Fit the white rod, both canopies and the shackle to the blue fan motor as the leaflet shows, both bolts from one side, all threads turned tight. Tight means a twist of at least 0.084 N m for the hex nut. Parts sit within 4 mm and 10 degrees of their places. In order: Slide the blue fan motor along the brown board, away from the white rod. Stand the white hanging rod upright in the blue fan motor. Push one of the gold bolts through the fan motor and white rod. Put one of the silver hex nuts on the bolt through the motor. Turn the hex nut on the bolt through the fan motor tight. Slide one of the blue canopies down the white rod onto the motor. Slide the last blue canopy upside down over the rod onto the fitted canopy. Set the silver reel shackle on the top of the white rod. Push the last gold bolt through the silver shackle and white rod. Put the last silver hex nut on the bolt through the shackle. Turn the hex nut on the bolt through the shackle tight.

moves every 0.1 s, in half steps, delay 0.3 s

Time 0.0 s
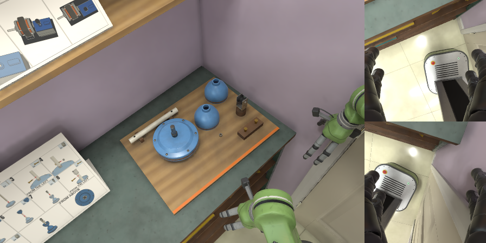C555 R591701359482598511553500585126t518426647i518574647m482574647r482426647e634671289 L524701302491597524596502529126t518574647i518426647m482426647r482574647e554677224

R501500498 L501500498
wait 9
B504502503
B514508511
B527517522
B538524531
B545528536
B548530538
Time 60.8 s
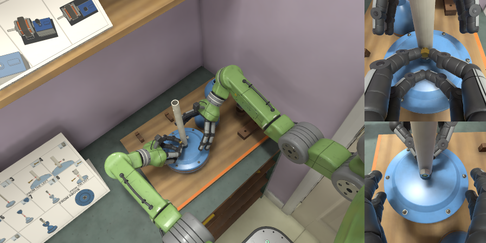C555 R483704376442568455439500579126t518428647i518573647m482573647r482427647e566671343 L469707365563556553561506421006t518510646i518488646m482496645r482505645e484665277

Rt500512500i500489500m500488500r500512500 Lt500472484
Rt500509500i500490500m500489500r500511500
Rt500506500i500490499m500489500r500511500 Lm500536473r500464474
Rt500505500i500490500m500489500r500511500
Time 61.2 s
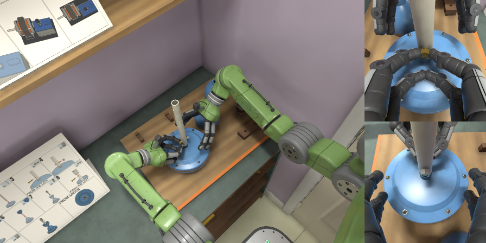C555 R483704376442568455439500579117t518435647i518568647m482567647r482433647e566671343 L469707365563556553561506421006t518510646i518488646m482496645r482505644e484665277

Rt500505500i500490500m500489500r500511500
Rt500506500i500489500m500489500r500511500
Rt500507500i500489500m500489500r500511500
Rt500508500i500489500m500488500r500512500
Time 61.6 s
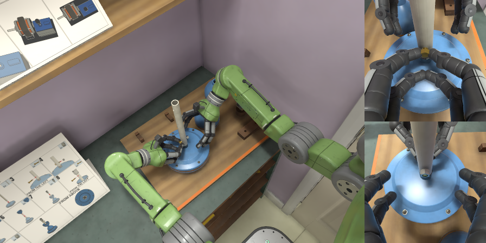C555 R483704376442568455439500579095t518444647i518555647m482553647r482447647e566671343 L469707365563556553561506421006t518510646i518488646m482496645r482505644e484665277

Rt500508500i500489500m500488500r500512500
Rt500508500i500488500m500488500r500512500
Rt500508500i500488500m500488500r500512500
Rt500509500i500488500m500488500r500512500
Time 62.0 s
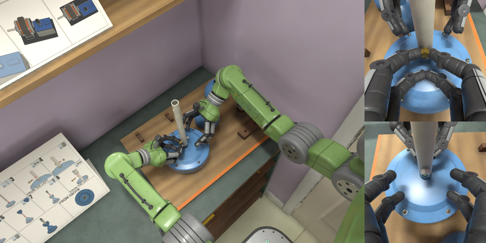C555 R483704376442568455439500579076t518451647i518543647m482542647r482459647e566671343 L469707365563556553561506421006t518510646i518488646m482496645r482505644e484665277

Rt500512500i500487500m500489500r500511500
Rt500512500i500494500m500494500r500506500
Rt500513500i500494500m500496500r500504500
Rt500502499i500496499m500496499r500504499
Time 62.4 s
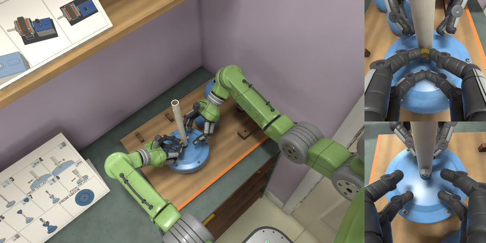C555 R483704376442568455439500579048t518463647i518528647m482525647r482475647e566671343 L469707365563556553561506421006t518510646i518488646m482496645r482505644e484665277

Rt500506498i500487497m500489497r500511497
Rt500505500i500499500m500499500r500501500
Rt500506499i500494498m500495498r500505498
Rt500499501i500505501m500505501r500495501
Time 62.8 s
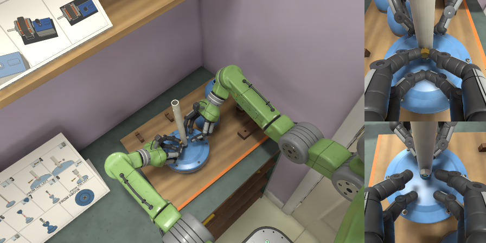C555 R483704376442568455439500579029t518475647i518521647m482520647r482480647e566671343 L469707365563556553561506421006t518510646i518488646m482496645r482505644e484665277

Rt500501501
Ri500504501
R500500497t500502500
R500502497
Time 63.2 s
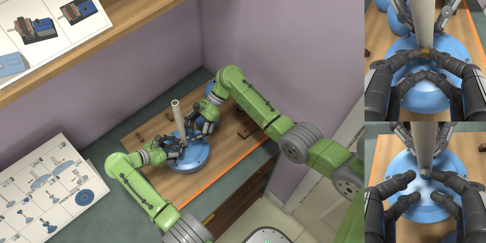C555 R483704376442568455439500579021t518479646i518517646m482516645r482484645e566671343 L469707365563556553561506421006t518510646i518488646m482496645r482505644e484665277

R500502497
R500500497
R500500497
R500500497
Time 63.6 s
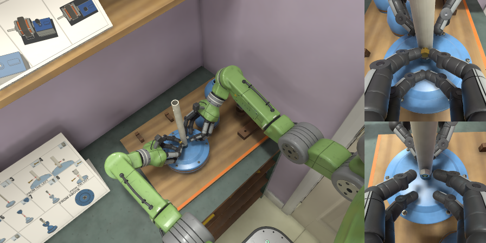C555 R483705376442568455439500579022t518481647i518519646m482519646r482481646e566671343 L469707365563556553561506421006t518510646i518488646m482496645r482505644e484665277

R500500497
R500500497
R500500497
R500500497
R499500496501500502500 L502498499499500498500
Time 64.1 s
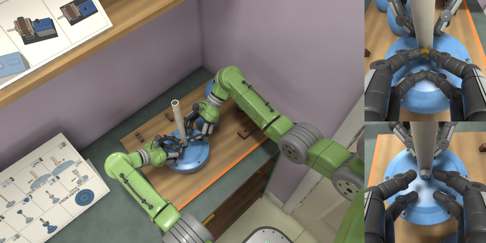C555 R482705375442568455439500579022t518481647i518519646m482519646r482481646e566671342 L469707365563556553561506421006t518510646i518488646m482496645r482505644e484665277

R500500497509500508500 L503498498492500493500
R500500497518500514500 L503498498483500488500
R502498499521500517500 L503498498479500483500
R502498499521500517500e510510487 L503498498479500483500e475482527
R502500499521500517500e510502487 L503496498478500485500e477490526
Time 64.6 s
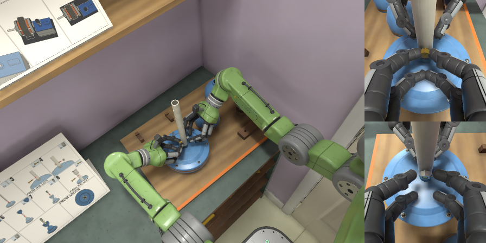C555 R482706375441568457439496579022t518481647i518519646m482519646r482481646e566673341 L469707365565556552561503421006t518510646i518488646m482496645r482505644e483664278

R500500497522502518500e511500489 L503496498478500485500e477494526
R500500497523502520500 L503498498478500485500
R503498498522502518500e515510480 L505498496478500485500e477492526
R503500498521500517500 L505496496479500483500
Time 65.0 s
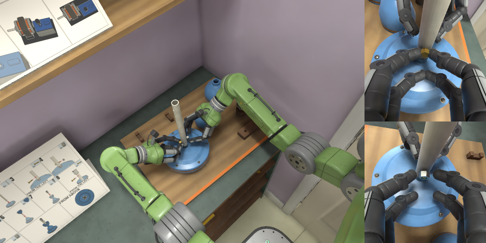C555 R482706375434567466440479577022t518481647i518519646m482519646r482481646e571675336 L469707365571555544560485422006t518510646i518488646m482496645r482505644e478660283

R500500497521500517500e510508487 L505498496480500485500e479494525
R500500497513500510500 L503498498488500491500
Re500540497
Re495542504
